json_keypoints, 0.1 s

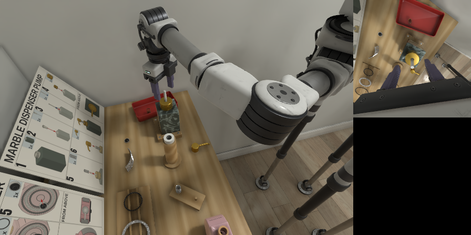R 722 -7 210, -1 0 -100, -49 -87 0, 64. Base. Camera 604 512 644, 11 -67 -74, -99 -10 -6
{"arm": {"points": [723.4, -6.9, 329.6, 742.9, 29.8, 209.4, 702.0, -43.6, 209.8]}, "base": [0.0, 0.0, 0.000]}

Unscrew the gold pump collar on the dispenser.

{"arm": {"points": [723.3, -6.8, 300.6, 742.7, 29.8, 180.4, 701.8, -43.6, 180.8]}, "base": [0.1, 0.0, 0.000]}
